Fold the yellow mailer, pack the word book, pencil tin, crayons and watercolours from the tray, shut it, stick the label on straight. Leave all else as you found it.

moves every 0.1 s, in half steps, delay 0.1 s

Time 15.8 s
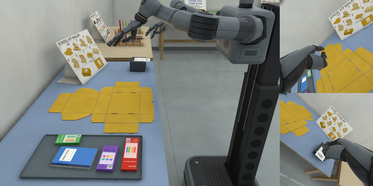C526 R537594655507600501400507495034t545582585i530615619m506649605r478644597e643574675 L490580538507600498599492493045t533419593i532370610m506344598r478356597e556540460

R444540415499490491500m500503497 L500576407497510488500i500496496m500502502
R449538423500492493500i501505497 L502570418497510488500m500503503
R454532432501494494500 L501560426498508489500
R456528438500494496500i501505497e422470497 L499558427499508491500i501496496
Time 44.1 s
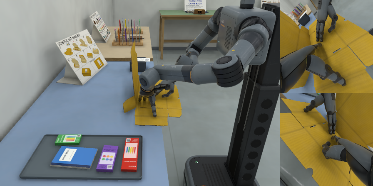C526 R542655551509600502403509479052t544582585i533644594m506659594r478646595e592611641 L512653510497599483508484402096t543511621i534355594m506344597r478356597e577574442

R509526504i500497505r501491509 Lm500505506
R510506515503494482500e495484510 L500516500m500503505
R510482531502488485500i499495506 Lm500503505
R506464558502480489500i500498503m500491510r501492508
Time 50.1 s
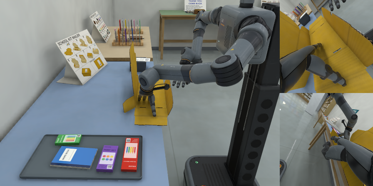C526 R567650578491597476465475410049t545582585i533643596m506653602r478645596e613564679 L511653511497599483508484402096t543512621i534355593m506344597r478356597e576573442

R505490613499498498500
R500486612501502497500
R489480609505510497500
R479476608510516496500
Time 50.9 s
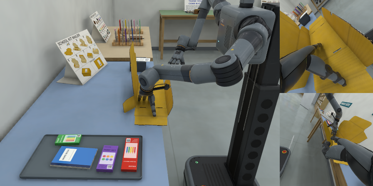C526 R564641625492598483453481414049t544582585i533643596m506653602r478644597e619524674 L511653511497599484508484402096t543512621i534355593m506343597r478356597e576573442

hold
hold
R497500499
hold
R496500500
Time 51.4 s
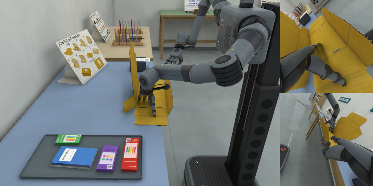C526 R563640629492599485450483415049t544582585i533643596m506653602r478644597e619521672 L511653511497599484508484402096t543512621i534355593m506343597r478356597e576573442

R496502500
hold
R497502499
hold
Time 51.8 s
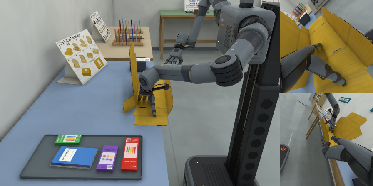C526 R562640629492599485450483415049t545582585i533643596m506653602r478644597e619522673 L511653511497599484508484402096t543512621i534355593m506344597r478356597e576573442

R497500499
Rt497500501m500492508r501492509
Rm500490509r501491509
Rt497500501m500490509r501490509
Rt497500501m500489508r501490508
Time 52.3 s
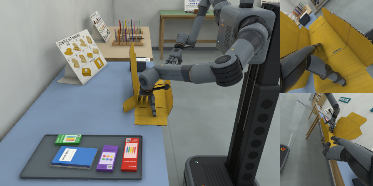C526 R562640629492599485450483415045t542582586i533643596m506644610r479636605e619522673 L511653511497599484508484402096t543512621i534355593m506343597r478356597e576573442

Rt497499501m500489508r501489508
Rt497499501m500489507r501489507
Rt497500501m500488507r501489506
Rm500488506r501488506
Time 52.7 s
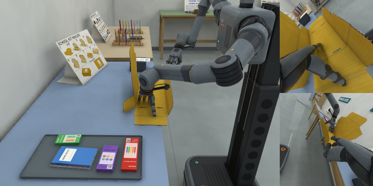C526 R562640629492599485450483415039t538581587i533643596m506631619r480623614e619522673 L511653511497599484508484402096t543512621i534355593m506343597r478356597e576573442

Rm500488505r501488505
Rm500487505r501488504
Rm500487504r501488504
Rm500487503r501488503
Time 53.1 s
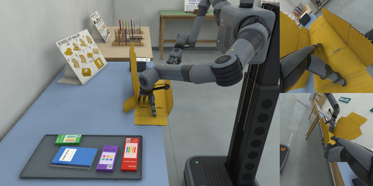C526 R562640629492599485450483415030t537582587i533643596m506614626r482608621e619522673 L511653511497599484508484402096t543512621i534355593m506343597r478356597e576573442

Rm500487503r501488502
Rm500487502r501488502
Rt500499501m500487501r501488501e512508504
Rt500499502m500487501r501488500e519512507
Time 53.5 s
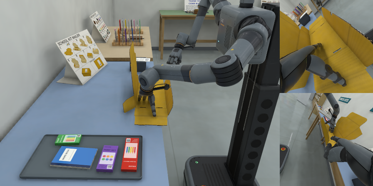C526 R562640629492599486450483415022t537582588i533643596m506597630r483592624e619522673 L511653511497599484508484402096t543512621i534355593m506343597r478356597e576573442

Rm500487500r501488500e517512508
R498502501m500487499r501488499
Rm500487498r501488499e513512506
R498502501500502500500m500488498r501488498
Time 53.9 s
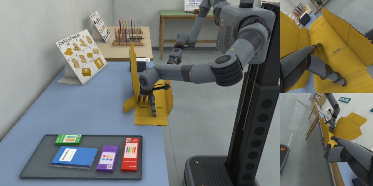C526 R562640629492599486450483415014t537581589i533643596m506581629r485576624e622524674 L511653511497599484508484402096t543512621i534355593m506343597r478356597e576573442

Rt500501499m500488497r501488497e511508502
Rm500488496r501489497
Rm500488496r501489496e512508504
Rm500489495r501489496
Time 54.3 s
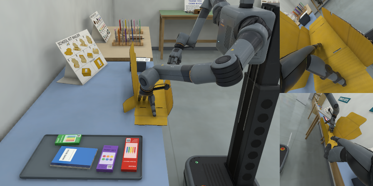C526 R562640629491599486450483415006t537582589i533643596m506565625r486561620e624526675 L511653511497599484508484402096t543512621i534355593m506344597r478356597e576573442

R497500499m500489495r501489495e509508504
Rm500489494r501490495e511508502
Rm500490494r501490494
Rm500490493r501491494e508508502
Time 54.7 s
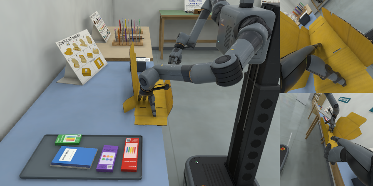C526 R562640629491599486450483415000t537582589i533643596m506550618r487547614e626528675 L511653511497599484508484402096t543512621i534355593m506344597r478356597e576573442

Rm500491493r501491493
Rt500500501m500491493r501491493e508508502
Rm500492492r501492492
R497500499t500500499m500492492r501492492e510510501
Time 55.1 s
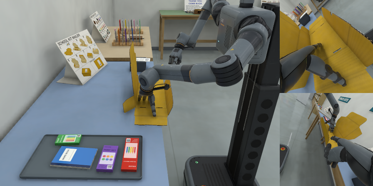C526 R562640629491599486450483415000t537582589i533643596m506538609r488536605e628529676 L511653511497599484508484402096t543512621i534355593m506344597r478356597e576573442

Rt500500498m500493491r500493492e514514500
R497500499m500493491r500493492
Rm500494491r500494491
Rm500496493r500496492
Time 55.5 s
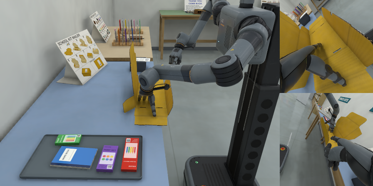C526 R562640629491599486450484415000t537582588i533643596m506529598r489526595e630531676 L511653511497599484508484402096t543512621i534355593m506344597r478356597e576573442

Rm500498495r500498494
Rm500500496r500499495
R491500501m500500496r500500496
R459496510506502494500r500500496
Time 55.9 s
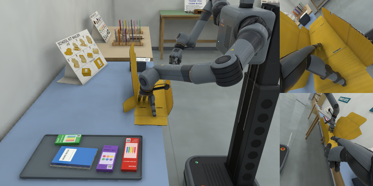C526 R562640629491599486450484415000t537582587i533643596m506526591r489523586e630531676 L511653511497599484508484402096t543512621i534355593m506344597r478356597e576573442

R424490518514502489500m500501496r500500496
R404488521520504487500r500500496
R400488518520504487500m500501497r500501497
R405486518519504488500m500501496r500501497
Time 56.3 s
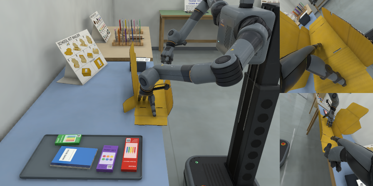C526 R546638633498600497448497415000t537582587i533643596m506527586r489523581e621532677 L511653511497599484508484402096t543512621i534355593m506344597r478356597e576573442

R405486518519504488500r500501497
R404486516517504487500m500501496r500501497
R403488515516504488500m500501497r500501497
R406498508515504490500m500501497r500501497
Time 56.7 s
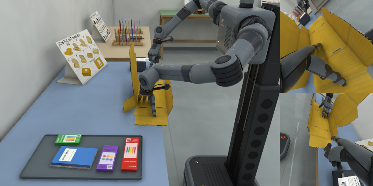C526 R526635638508599510446513417000t537582587i533643596m506529581r489525577e604535676 L511653511497599483508484402096t543512621i534355593m506344597r478356597e576573442

R410510500513502494500m500501497r500501497
R415526493508502497500m500501497r500501497
R419536485m500502497r500501497
R428540477502498499500m500502497r500502497
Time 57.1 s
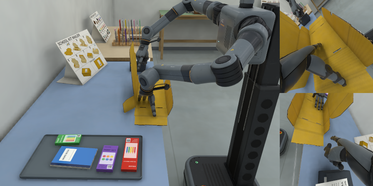C526 R507639637512598517445521419000t537582587i533643596m506530577r488526573e586539670 L511653511497599484508484402096t543512621i534355593m506344597r478356597e576573442

R436538470502494499500m500502497r500502497
R448528459504490500500m500502497r500502497
R464516452508486497500m500502497r500502497
R484502449513486494500m500502497r500502497
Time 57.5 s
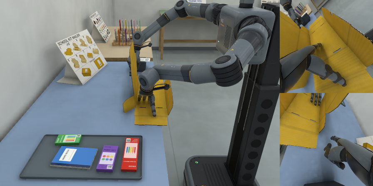C526 R495645630513597520450524417000t537582587i533643596m506533573r488529569e572548661 L511653511497599484508484402096t543512621i534355593m506344597r478356597e576573442

R501490450518490491500m500502497r500502497
R521478458523496488500m500502497r500502497
R533474467525502487500m500502497r500502497
R543484478515502490500m500502497r500502498
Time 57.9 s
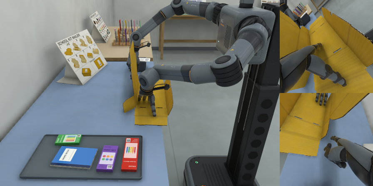C526 R497642621518592535458540419000t537582587i533643596m506536569r488531565e564543654 L511653511497599484508484402096t543512621i534355593m506344597r478356597e576573442

R546502487499498498500m500502498r500502498
R549524495482494509500m500503498r500502498
R549536495471490514500m500503498r500502498
R547532484473486513500i500499501r500502498
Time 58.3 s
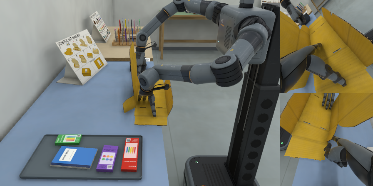C526 R508643618516594531459535416000t537582587i533643596m506539566r487534562e568538657 L511653511497599483508484402096t543512621i534355593m506343597r478356597e576573442

R540522470479484508500r500503498
R530512450489488505500
R521506439
R514502432500506500500
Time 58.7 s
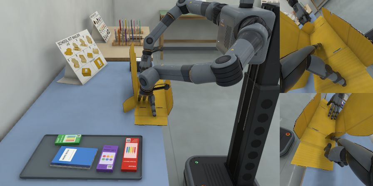C526 R516647609508598520465521409000t537582587i533642597m506540565r487537560e575543663 L511653511497599484508484402096t543512621i534355593m506344597r478356597e576573442

R505502430499518498500i500502499
R497502431499528498500i500502498
R490502435500534500500i500503497
R485502450500530500500i500503496
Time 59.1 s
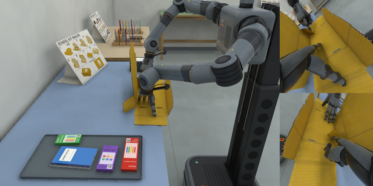C526 R517648595511598518451522416000t537582587i533642597m506540565r487537560e568539657 L511653511497599484508484402096t543512621i534355593m506344597r478356597e576573442

R483502466500520500500i500503496
R488502484500510500500i500503496
R494502499
R504500517500490500500
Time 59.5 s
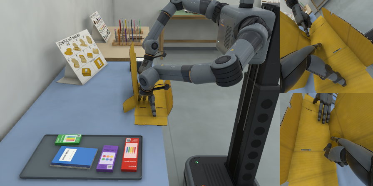C526 R515648589514598517441522423000t537582587i534645595m506540565r487537560e562535649 L511653511497599484508484402096t543512621i534355593m506344597r478356597e576573442

R511498533500480500500i500503496
R513500558500470500500i500503496
R512500575498464501500i500503496
R521500589497474499500
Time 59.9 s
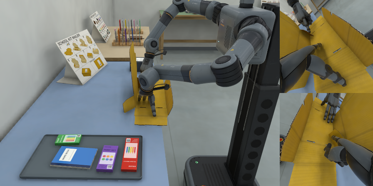C526 R517647598510598519455522413000t537582587i534648590m506540565r487537560e567538656 L511653511497599484508484402096t543512621i534355593m506344597r478356597e576573442

R534500590497488499500i500498502
R554502584498502501500i499496507
R572502580497512502500i499494508
R583504568496516500500
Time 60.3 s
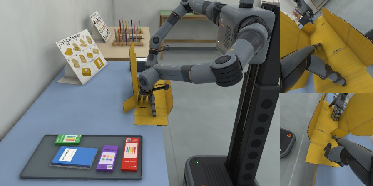C526 R527647616507598518460519410000t537582587i534646593m506540565r487537560e583541669 L511653511497599484508484402096t543512621i534355593m506344597r478356597e576573442

R588508553496514500500
R589512531496512500500
R585514510496510500500
R570510487500508500500
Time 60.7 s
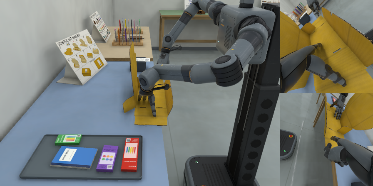C526 R546648626508599513451515414000t537582587i533643596m506540565r487537560e603538676 L511653511497599484508484402096t543512621i534355593m506344597r478356597e576573442

R553506468503506498500
R521500458506502494500
R493496459507498493500
R466492469507494496500
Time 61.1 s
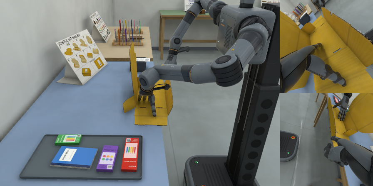C526 R555649619509598516449518416000t537582587i533643597m506540565r487537560e607536677 L511653511497599483508484402096t543512621i534355593m506344597r478356597e576573442

R447490479503492498500
R433484481501488497500
R428482477501486497500i500501499
R433482465500484500500i500502498
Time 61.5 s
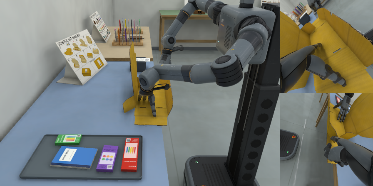C526 R544646615510598519456521413000t537582587i533642597m506540565r487537560e596537674 L511653511497599483508484402096t543512621i534355593m506344597r478356597e576573442

R441486452500484500500i500503497
R456492442500482500500i500503496
R472496437498480501500i500503496
R488504436498478501500i500503496
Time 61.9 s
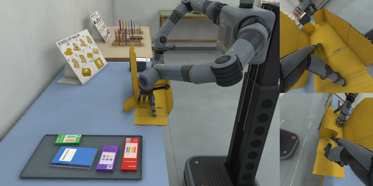C526 R533644604508598520468522408000t537582587i533643596m506540565r487537560e584539669 L511653511497599484508484402096t543512621i534355593m506344597r478356597e576573442

R500510441500480500500
R512514452500484500500
R518514465500488500500i500503496
R518510479500492500500i500503496
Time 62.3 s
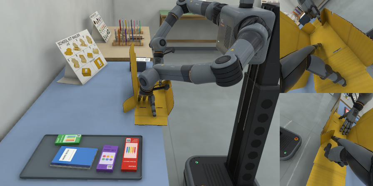C526 R534646592505598521481521404000t537582587i534646592m506540565r487537560e575541663 L511653511497599484508484402096t543512621i534355593m506343597r478356597e576573442

R510506489i500503496
hold
R499502498i500500501
Ri500499502
Ri500497504
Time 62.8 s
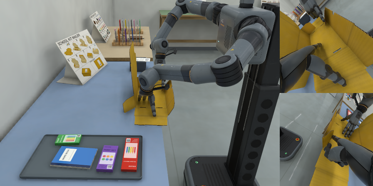C526 R536647590504598521483521404000t537582587i534649589m506540565r487537560e573542662 L511653511497599484508484402096t543512621i534355593m506344597r478356597e576573442

R497500502i499494508
R490498511500502500500i499493510
R485494521500506500500i499492510
R482490542500514500500i499495506
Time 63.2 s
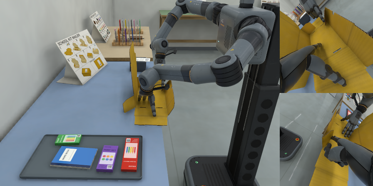C526 R536646591504598521482521404000t537582587i533643596m506540565r487537560e574542663 L511653511497599484508484402096t543512621i534355593m506343597r478356597e576573442

R485488562500522500500i500503496
R502492582500528500500i500504496
R524500589498530501500i500504496
R543512579489530505500i500503496
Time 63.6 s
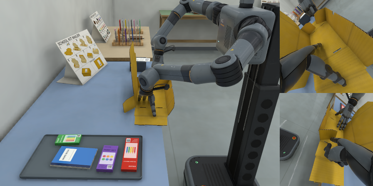C526 R534644603507598520468521408000t537582587i533641599m506540565r487537560e583540669 L511653511497599484508484402096t543512621i534355593m506343597r478356597e576573442

R554522558480528510500i500503496
R547522541481522512500
R533516526488516510500i500503496
R525514520489514509500i500503496
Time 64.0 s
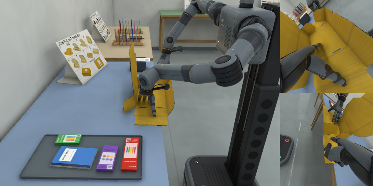C526 R544647616504600507449508415000t537582587i533643597m506540565r487537560e603540676 L511653511497599483508484402096t543512621i534355593m506344597r478356597e576573442

R522514519488512508500
R521514518490510506500
R514512510493508507500
R511510507496506505500
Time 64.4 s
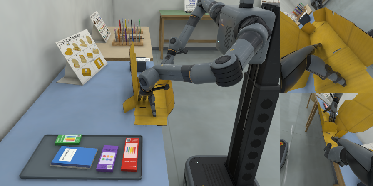C526 R549650620499600499441498420000t537582587i534645594m506540565r487537560e613541678 L511653511497599484508484402096t543512621i534355593m506344597r478356597e576573442

R515512505498504504500
R513514501495504503500
R514514503495506503500i500501499
R511510507496506505500
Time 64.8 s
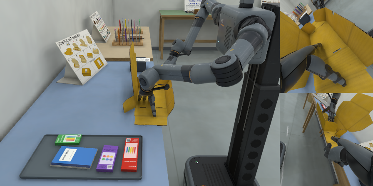C526 R553652621496600495437494422000t537582587i534645594m506540565r487537560e619544679 L511653511497599484508484402096t543512621i534355593m506344597r478356597e576573442

R512510504496506505500
R510510505493506504500
R513512506493506504500
R532530501488512510500i500499501
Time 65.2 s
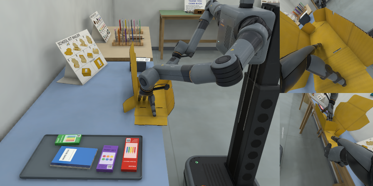C526 R555654622492599491434488426000t537582587i534646593m506540565r487537560e628549680 L511653511497599484508484402096t543512621i534355593m506344597r478356597e576573442

R548546500483518518500
R538536504488514515500i500499502
R515514502494506506500i500498502
Lm500501502
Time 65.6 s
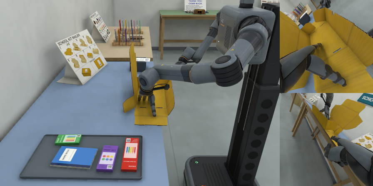C526 R563660623481597484429475435000t537582587i534645594m506540565r487537560e648563676 L511653511497599483508484402096t543512621i534355593m506344597r478356597e576573442

Ri500502497 Lm500501501
Ri500504496 Lm500501500
Lm500503503
R499502498i500502497 Lm500508509
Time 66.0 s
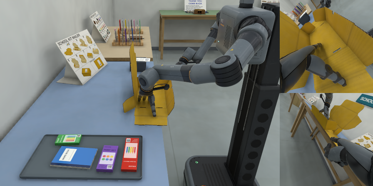C526 R563661623481597483428474435000t537582587i533643596m506540565r487537560e649564676 L511653511497598483508483402096t543512621i534355593m506342595r478356597e576573442

R499502498i500499501 Lm500507509r500502503
R500500500i500498502
R500500500
hold
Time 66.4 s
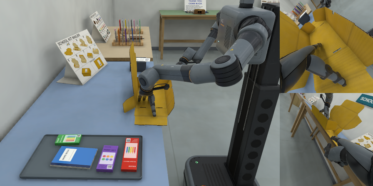C526 R563661623481597483428474435000t537582587i533643596m506540565r487537560e649564676 L511653511497598483508483402096t543512621i534355593m506343596r478357598e576573442

hold
L504520495
L504524495
L504524495m500505507r500499499
L504524495r500498497
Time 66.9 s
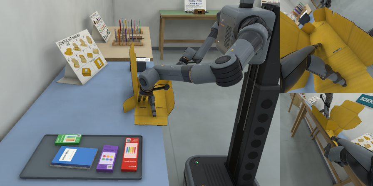C526 R563661623481597483429474435000t537582587i533643596m506540565r487537560e649564676 L511653511497599483508484402096t543513620i534355593m506343596r478357598e576574442

Lm500506508r500497497
Lm500509510r500498497
Lm500509511r500501500
Lr500500499
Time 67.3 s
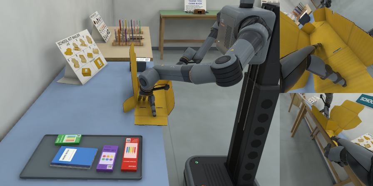C526 R563661623481597483429474435000t537582587i533643596m506540565r487537560e649564676 L511653511497599484508484402096t543513620i534355593m506343596r478354596e576574442

hold
R494502499
hold
R496500500
R496500500
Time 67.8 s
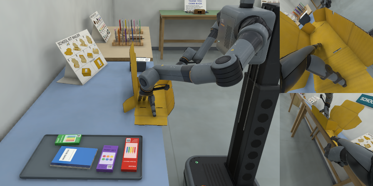C526 R563661623481597483429474435000t537582587i533643596m506540565r487537560e649564676 L511653511497599484508484402096t544513620i534355593m506343597r478356597e576574442

hold
R496512490500502500500
R494532473497504502500
R490540461496504505500
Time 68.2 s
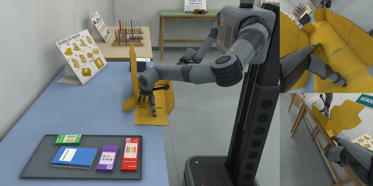C526 R563662622481597483428474435000t537582587i533643596m506540565r487537560e649565675 L511653511497599484508484402096t544513620i534355593m506343597r478356597e576574442

R484536460
R478524469500502500500
R468510483502502496500
R460498492503502493500
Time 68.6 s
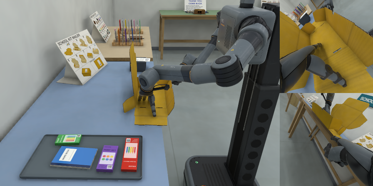C526 R560669614478596482427471437000t537582587i533643596m506540565r487537560e650578672 L511653511497599484508484402096t544513620i534355593m506343597r478356597e576574442

R456490497505500492500
R457484499506498494500
R463478502504494495500
R469472503501490497500i500502499
